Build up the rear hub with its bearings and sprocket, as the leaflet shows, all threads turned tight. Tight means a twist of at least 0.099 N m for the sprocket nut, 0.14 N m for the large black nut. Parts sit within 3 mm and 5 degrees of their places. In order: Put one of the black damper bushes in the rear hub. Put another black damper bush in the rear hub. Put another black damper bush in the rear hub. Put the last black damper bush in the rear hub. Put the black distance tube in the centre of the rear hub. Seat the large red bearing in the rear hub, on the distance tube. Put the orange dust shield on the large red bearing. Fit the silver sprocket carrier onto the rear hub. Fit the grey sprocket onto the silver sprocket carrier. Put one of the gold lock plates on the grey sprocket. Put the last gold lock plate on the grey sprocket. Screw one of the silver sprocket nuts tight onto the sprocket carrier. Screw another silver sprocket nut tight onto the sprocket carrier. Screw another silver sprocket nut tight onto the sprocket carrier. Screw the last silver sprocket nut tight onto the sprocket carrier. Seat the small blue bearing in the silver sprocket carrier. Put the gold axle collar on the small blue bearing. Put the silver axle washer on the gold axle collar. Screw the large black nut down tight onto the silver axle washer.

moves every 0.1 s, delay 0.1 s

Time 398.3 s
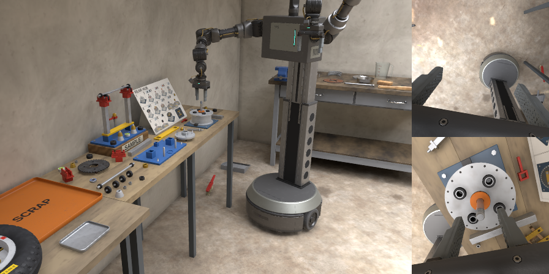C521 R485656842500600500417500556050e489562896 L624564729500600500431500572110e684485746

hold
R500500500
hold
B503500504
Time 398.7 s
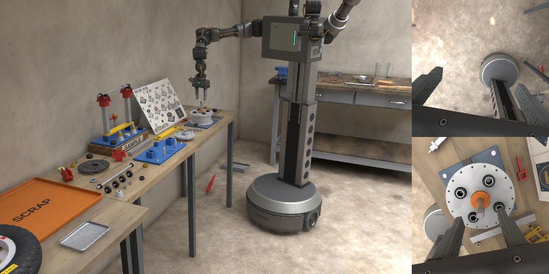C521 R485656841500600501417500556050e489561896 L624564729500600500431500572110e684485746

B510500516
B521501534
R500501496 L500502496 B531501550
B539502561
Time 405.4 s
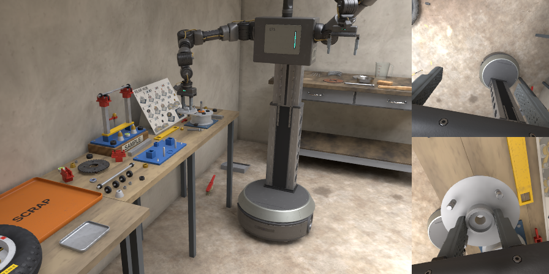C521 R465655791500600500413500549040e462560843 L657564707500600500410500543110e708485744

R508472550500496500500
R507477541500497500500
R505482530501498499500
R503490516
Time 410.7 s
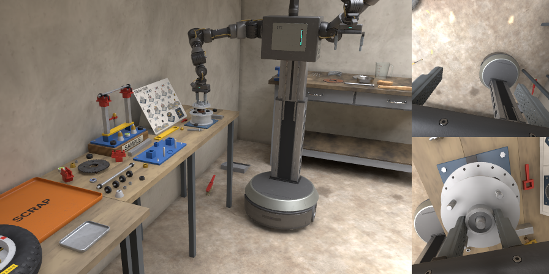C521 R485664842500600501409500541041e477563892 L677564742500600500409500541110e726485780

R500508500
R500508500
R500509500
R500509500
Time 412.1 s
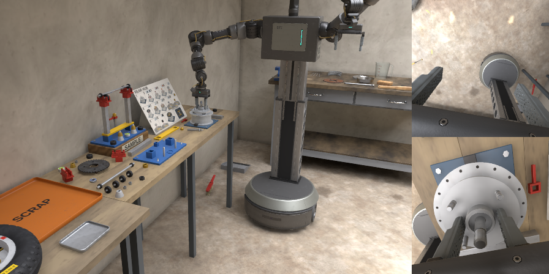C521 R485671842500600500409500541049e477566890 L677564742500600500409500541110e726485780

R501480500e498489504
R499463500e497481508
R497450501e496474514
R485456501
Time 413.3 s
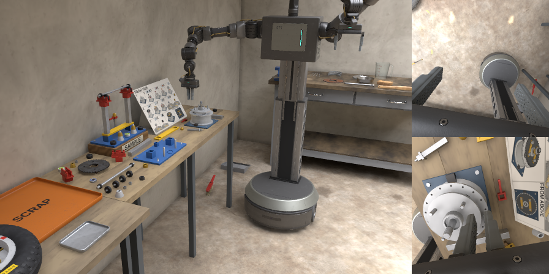C521 R468656843500600500409500542013e476558895 L677564742500600500409500541110e726485780

R499500500
hold
hold
hold
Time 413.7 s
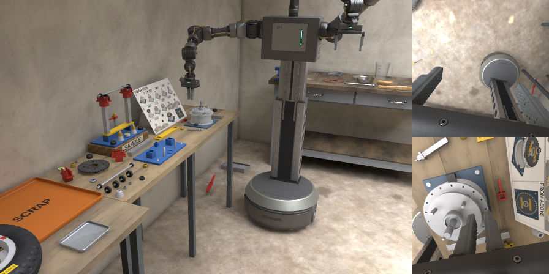C521 R468656843500600500409500542013e476558895 L677564742500600500409500541110e726485780

hold
hold
hold
B501500500
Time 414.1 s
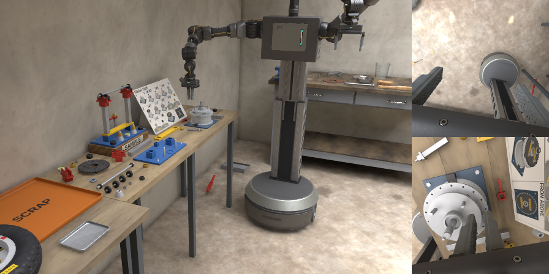C521 R468656843500600500409500542013e476558895 L677564742500600500409500541110e726485780

B505500500
B511500499
B517500499
B523500499
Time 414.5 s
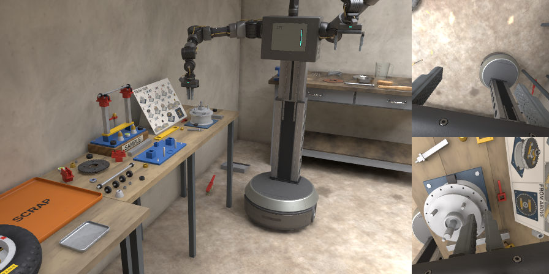C521 R467655842500600500409500542013e475558894 L676564741500600500409500541110e725485778

B528500500
B533500499
B538500499
B544500498
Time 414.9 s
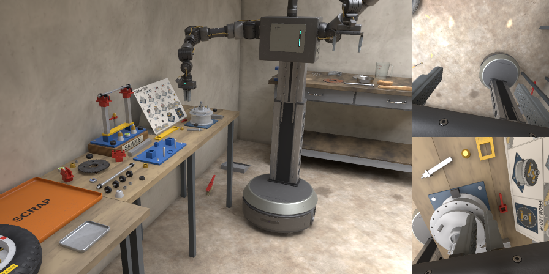C521 R462656832500600500409500542013e471558885 L670564730500600500409500541110e720485768

B550500497
B553500496
B557500496
B561500496
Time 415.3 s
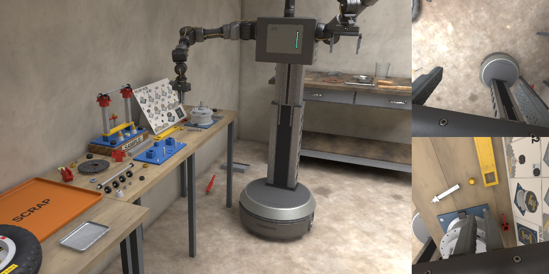C521 R454656815500600500410500543013e463558868 L661564711500600500409500542110e711485749

B565500495
B568500495
B571500494
B573500494
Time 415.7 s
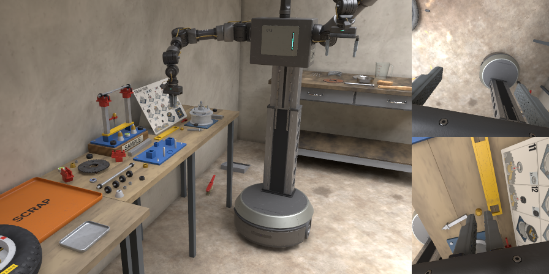C521 R442655793500600500410500544013e451558846 L648564687500600500410500543110e698485724

B575499494
B577499494
B577500495
B578500497
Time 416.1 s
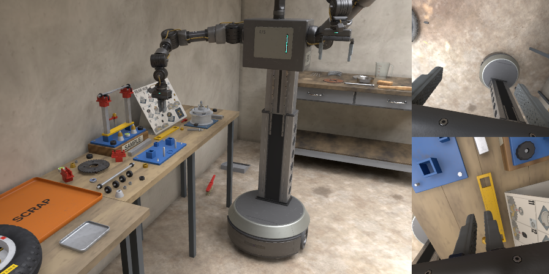C521 R428656769500600500411500546013e438558821 L632564658500600500411500545110e683485694

B578500495
B577499493
B577499494
B576500495
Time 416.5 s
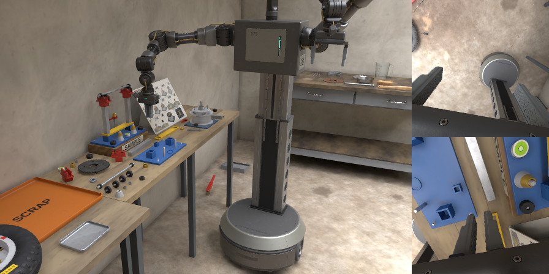C521 R413656742500600500412500547013e424558794 L615564629500600500411500546110e667485664

B574500497
B571500495
B567500494
B565500496
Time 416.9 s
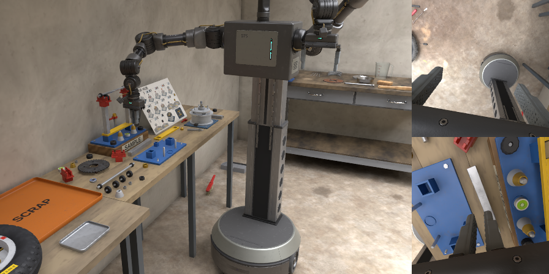C521 R397656717500600500412500548013e410558769 L598564601500600500412500547110e651485636

B562500496
B558500495
B554500495
B549500496
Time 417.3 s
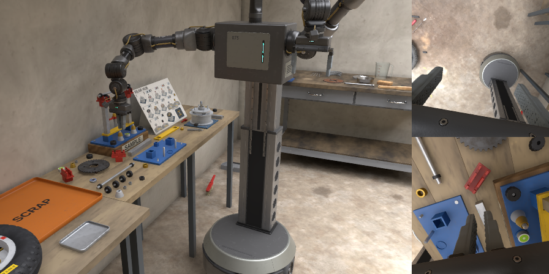C521 R385656696500600500413500549013e397558748 L584564578500600500412500548110e637485612

B544500497
B539500497
B534500497
B529500498
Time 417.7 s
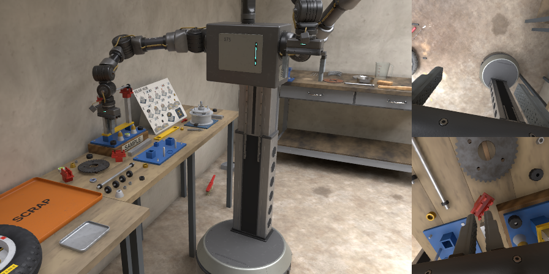C521 R375656681500600500413500550013e389558733 L574565560500600500413500549110e627485595

B523500498
B517500499
B512500499
hold
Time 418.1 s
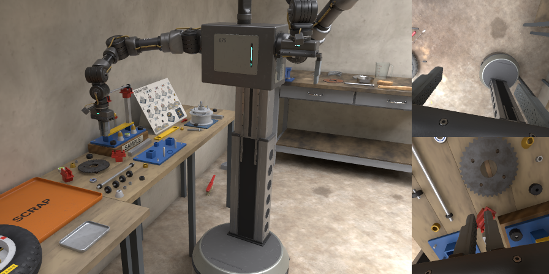C521 R370656673500600500414500551013e384558725 L568565551500600500413500550110e621485585

hold
hold
hold
hold
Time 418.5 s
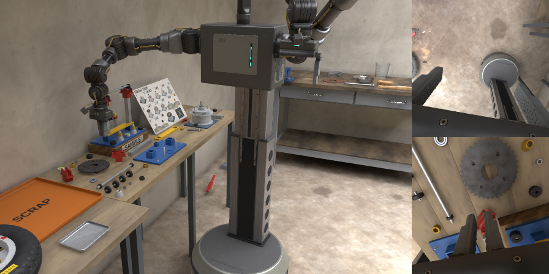C521 R370656672500600500414500551013e383558724 L567564551500600500413500550110e620485584

hold
R493508497
R487516494
R479526491500499500500
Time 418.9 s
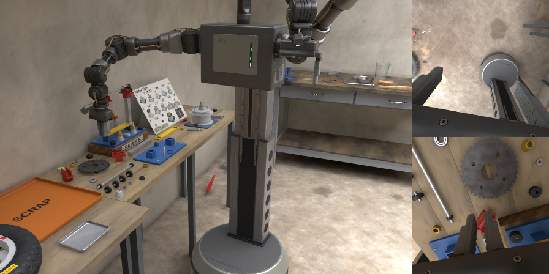C521 R369657672500600500414500551013e383558723 L567564551500600500413500550110e620485584

R474533488
R472539487500499500500
R475542488
R484544493
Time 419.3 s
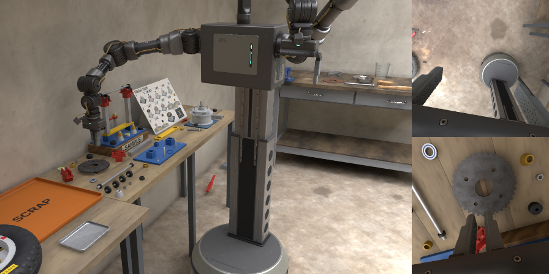C521 R360668668500600500413500550013e383565712 L567564551500600500413500550110e620485584

R493544498
R499537500
R500527500
R500514500
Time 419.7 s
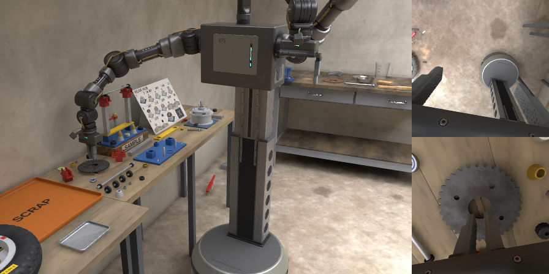C521 R356685666501600500413500550013e386576702 L567564551500600500413500550110e620485584

R500505500
hold
hold
R500505500500499500500
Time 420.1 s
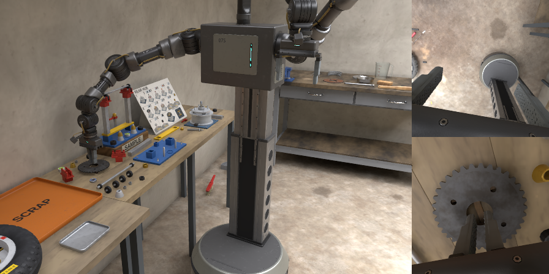C521 R355689666500600500413500550013e387579701 L567564551500600500413500550110e620485584

R500510499
R501513499
R500510499
R500507500
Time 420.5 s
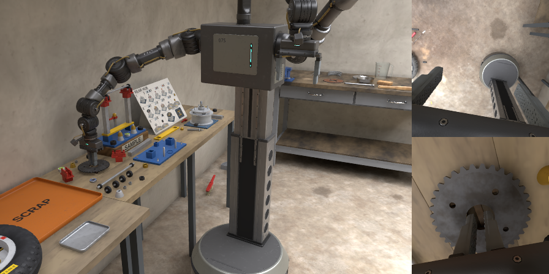C521 R356692666500600500413500549013e388581699 L567564551500600500413500550110e620485584

R500504500499500500519
R500502501
R500501501
hold
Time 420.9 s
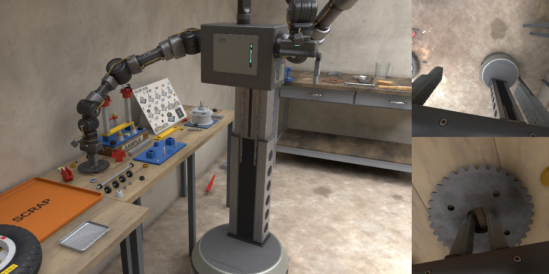C521 R356694665500600499413500549020e389583698 L567564551500600500413500550110e620485584

hold
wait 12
R500488501e495488504
R500473501
R500455499500500501500
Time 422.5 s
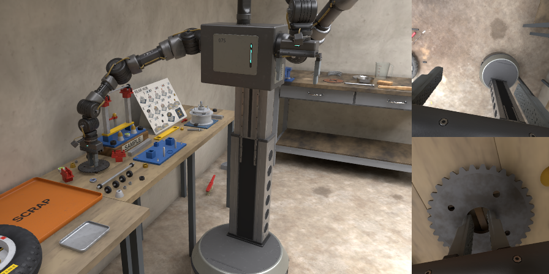C521 R356693666500600500413500549021e389582699 L567564551500600500413500550110e620485584

R503446498500499501500
R514446491500493500500
R527453483500486500500
R539463475500480500500
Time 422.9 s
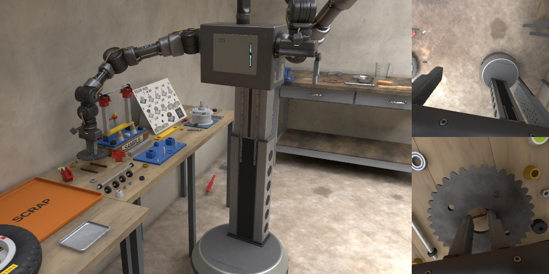C521 R357675665499600500412500547022e384569707 L567564551500600500413500550110e620485584

R543470472500477500500e497482495
R545473470499476499500e498484489
R546473470499475499500
R546473472499476500500
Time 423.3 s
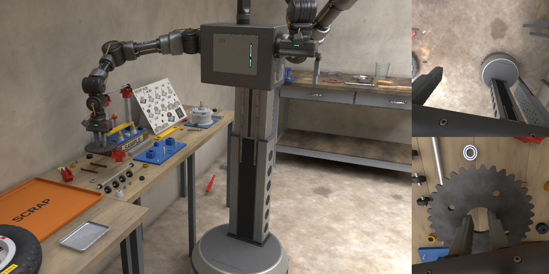C521 R372663655500600499402500519022e383562706 L567564551500600500413500550110e620485584

R545474473500477500500
R537479477500481500500
R527484483500486499500
R515491491500492499500
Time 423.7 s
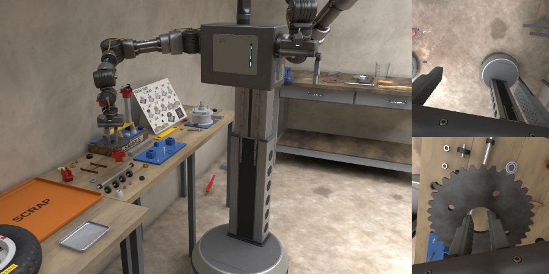C521 R389654644500600499401500489022e383559699 L567564551500600500413500550110e620485584

hold
hold
hold
R500498500
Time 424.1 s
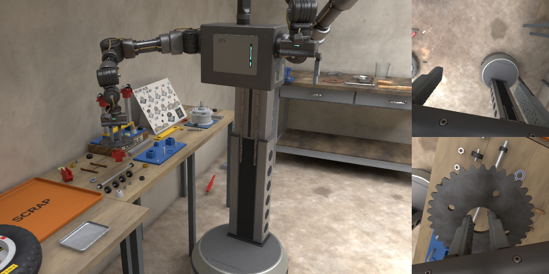C521 R392652642501600499402500482022e383558697 L567564551500600500413500550110e620485584

hold
hold
hold
B496500498
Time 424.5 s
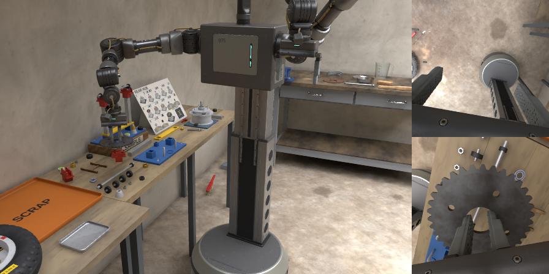C521 R392652642501600499402500482022e383558697 L567564551500600500413500550110e620485584

B489500494
B480500488
R502496503499500501500 B472500483
B464501479
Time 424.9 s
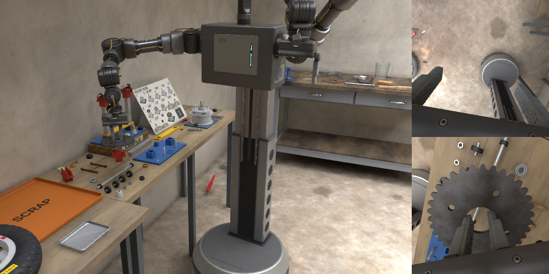C521 R393653647501600499401501484022e385558703 L566565553500600500414500551110e621485587

R502496504 B457501475
L501499503 B450501472
B443502469
B439502466
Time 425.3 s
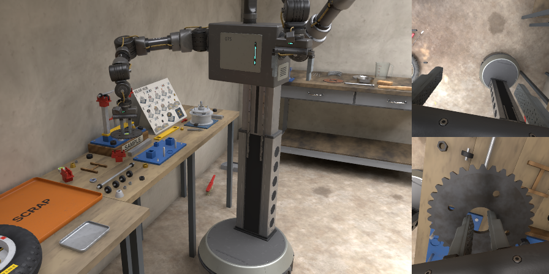C521 R399653673500600499400500491022e396558729 L566564567500600500418500557110e622485596

B435502464
R501497501 L502499501 B431502463
B428503459
L502499501 B427503458
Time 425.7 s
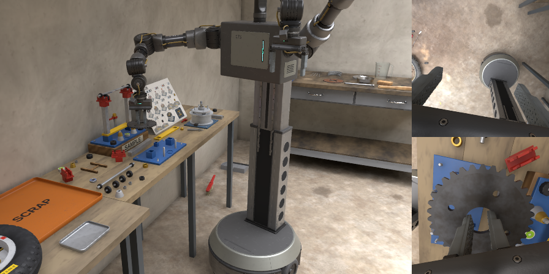C521 R413653711500600499400500501022e415558767 L567564588500600500424500565110e626485611

R501497501 B425503458
B427503460
B429503461
B430503461
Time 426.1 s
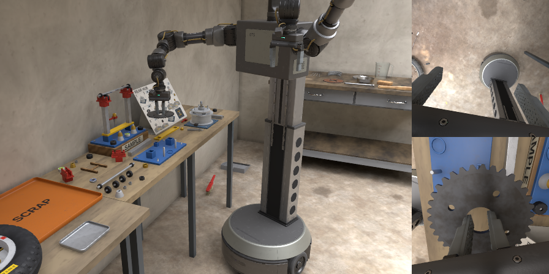C521 R432652753500600498401500513022e441558808 L570564612500600500433500574110e631485627

B433502463
B437502466
B441502468
B447502470
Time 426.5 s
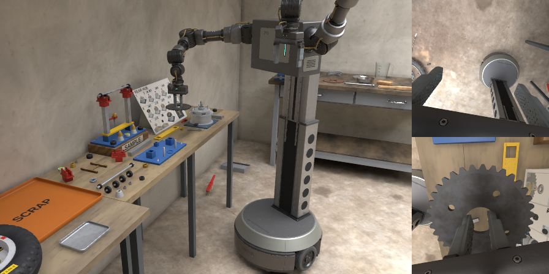C521 R455652788499600498403500524022e469558842 L577564633500600500441500581110e639485641

R500498499 L501500499 B455501475
B461501479
R499499496 B469501483
L499502497 B476501486
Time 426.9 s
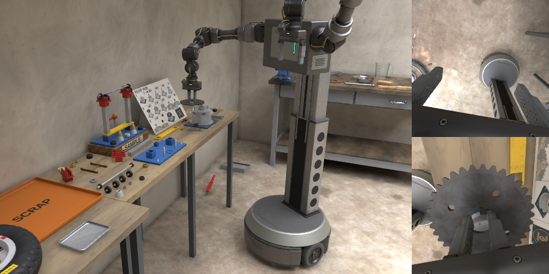C521 R473652811499600498405500531022e492558864 L583564647500600500448500585110e645485651

B486501493
B493501496
B499501489
B501501472
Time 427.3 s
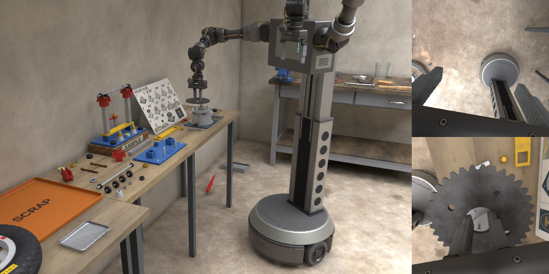C521 R480652819499600498406500534022e500558871 L586564652500600500450500587110e648485654

B501501454
R500499504 L499499502 B500501446
L500498505 B500501452
B500500468
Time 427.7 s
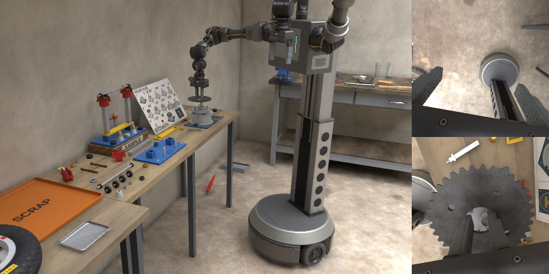C521 R483653834499600499410500544022e509558885 L570565657500600500459500591110e633485653

R501496497500500500500
L504501493
L503502493
hold
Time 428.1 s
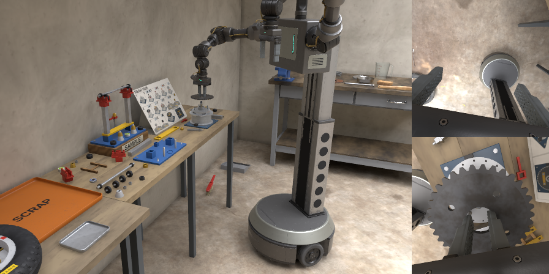C521 R487653844499600498413500549022e515558892 L563564662500600500465500594110e625485654

hold
hold
R500500502
hold
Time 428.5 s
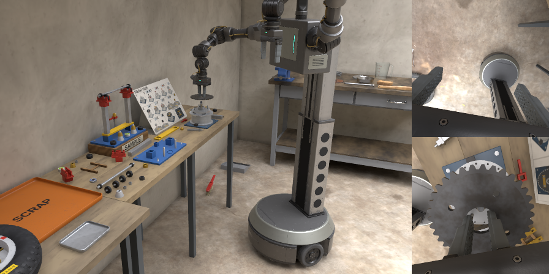C521 R486652843499600499413500549022e515558891 L563564662500600500464500593110e626485654

hold
hold
hold
hold
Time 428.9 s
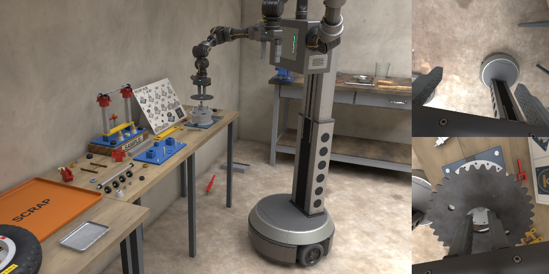C521 R486653843499600499413500549022e515558891 L563564661500600500465500593110e626485654

hold
hold
hold
hold
